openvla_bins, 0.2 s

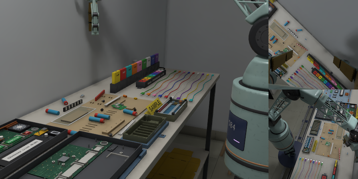R -206 -284 1588, -2 96 28, -22 -28 94, 176. Base. Camera 1299, 2 -96 -28

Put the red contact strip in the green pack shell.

128 128 128 128 128 128 255 124 122 131
